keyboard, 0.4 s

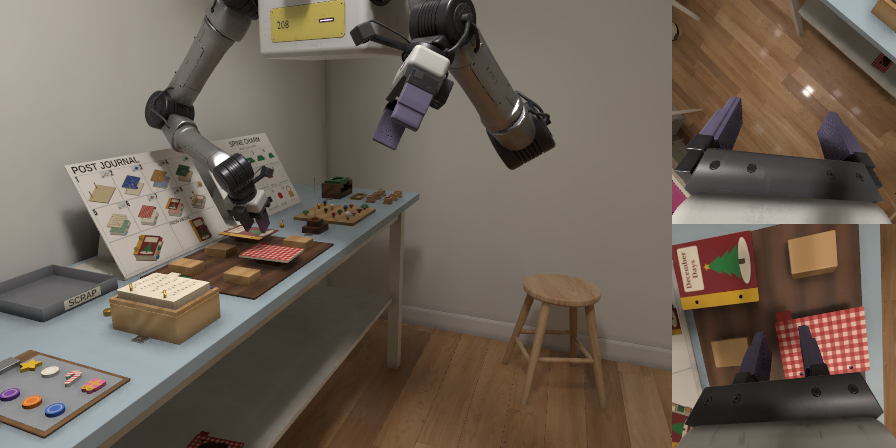R -207 345 1273, 20 85 49, 93 0 -38, 36. L 84 59 726, -41 83 -38, -15 34 93, 94. Base. Camera 443, 0 26 97, 100 1 0

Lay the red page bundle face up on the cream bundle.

R> d3 f10 w11
